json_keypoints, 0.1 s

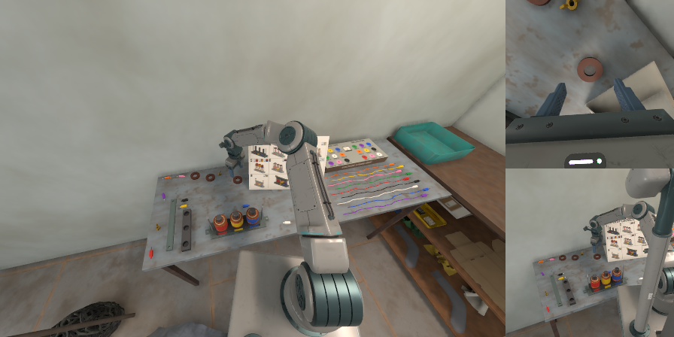R 605 310 91, 1 0 -100, 90 -44 0, 74. Base. Head 6 49. Camera 1 158 810, 66 7 -75, 10 -99 0
{"arm": {"points": [604.2, 309.6, 210.9, 562.7, 330.5, 90.7, 647.0, 288.9, 91.1]}, "base": [0.0, 0.0, 0.000], "head": [0.101, 0.850]}

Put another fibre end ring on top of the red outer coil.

{"arm": {"points": [604.1, 309.7, 162.7, 562.7, 330.7, 42.5, 647.1, 289.1, 43.0]}, "head": [0.103, 0.851]}
